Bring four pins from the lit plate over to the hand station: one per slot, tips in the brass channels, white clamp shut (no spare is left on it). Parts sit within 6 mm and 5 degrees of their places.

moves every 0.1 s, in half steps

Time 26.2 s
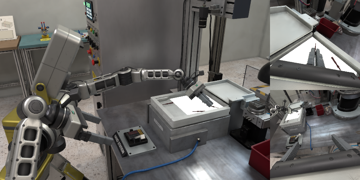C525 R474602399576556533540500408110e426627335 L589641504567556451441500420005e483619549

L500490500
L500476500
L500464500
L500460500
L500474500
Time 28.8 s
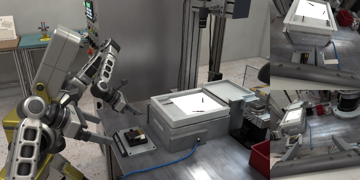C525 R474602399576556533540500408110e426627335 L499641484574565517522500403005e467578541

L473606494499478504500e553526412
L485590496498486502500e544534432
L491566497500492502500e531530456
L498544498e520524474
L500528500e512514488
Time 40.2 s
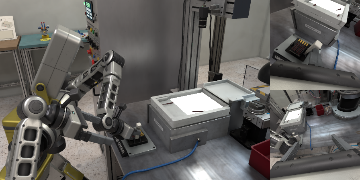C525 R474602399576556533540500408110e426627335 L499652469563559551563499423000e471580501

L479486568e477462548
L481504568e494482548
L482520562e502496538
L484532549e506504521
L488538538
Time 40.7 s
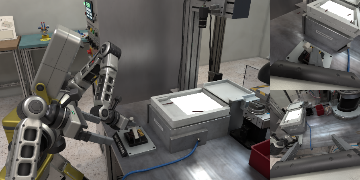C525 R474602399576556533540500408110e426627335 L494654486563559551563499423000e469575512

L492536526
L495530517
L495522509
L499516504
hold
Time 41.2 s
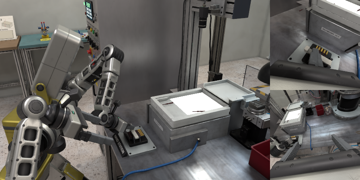C525 R474602399576556533540500408110e426627335 L493661490563559551564500423000e472578511

hold
L500500500
hold
L498496500500500500540
L496470499500504500540
L493440495500512500540
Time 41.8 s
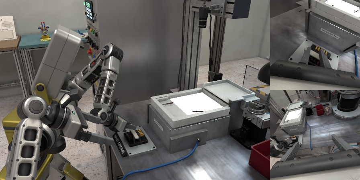C525 R474602399576556533540500408110e426627335 L492657490564559550562500421040e471576512

L480414487502516500520
L466400479502518498500
L462412476502516498500
L466436479502512500500
L482466487500506500500
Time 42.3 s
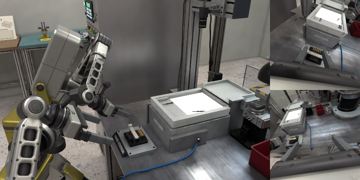C525 R474602399576556533540500408110e426627335 L484636485571558541550500413050e459566522

L495488495500502500500
hold
hold
hold
hold
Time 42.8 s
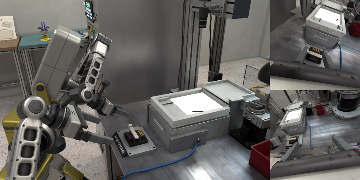C525 R474602399576556533540500408110e426627335 L484636485571558541550500413050e458566522

hold
hold
hold
hold
hold
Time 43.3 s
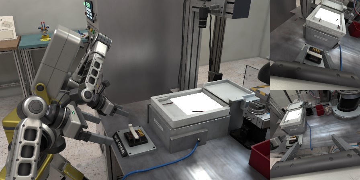C525 R474602399576556533540500408110e426627335 L484636485571558541550500413050e458566522

done
